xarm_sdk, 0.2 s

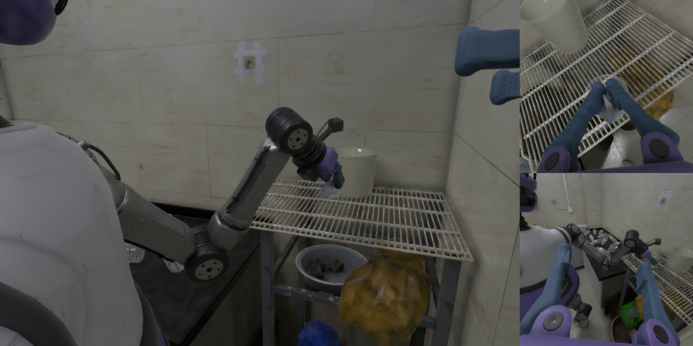R 424 -108 1291, -35 93 -7, 92 33 -23, 100. L 580 295 1068, 72 26 -64, 35 -94 2, 2. Camera 148 -276 1287, 38 88 -27, 92 -40 -2
right.set_servo_cartesian([423.8, -108.3, 1291.3, -107.2, -76.3, 37.2])
right.set_gripper_position(850)
left.set_servo_cartesian([580.1, 294.8, 1067.6, 178.6, -50.1, 21.6])
left.set_gripper_position(16)

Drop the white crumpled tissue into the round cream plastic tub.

left.set_servo_cartesian([615.4, 326.5, 1093.9, 179.0, -49.9, 19.4])
left.set_gripper_position(12)
